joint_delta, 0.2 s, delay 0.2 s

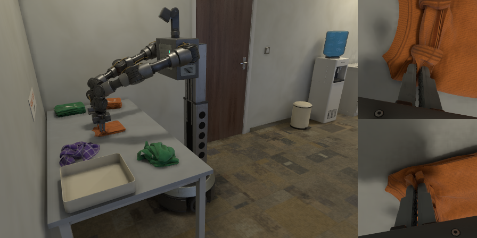R joints 74 -6 -117 23 -55 28 40, 650 -66 821, 0 26 -97, -100 -1 0, 4. L joints 75 -3 -117 32 -52 24 46, 647 65 821, 1 -26 -97, -100 -1 -1, 6. Torso joints 813. Base. Camera 840 1627 1454, -41 -84 -36, -89 45 -2

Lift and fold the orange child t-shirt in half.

R501511519517498477496525 L501506509512502485502522 B500500500
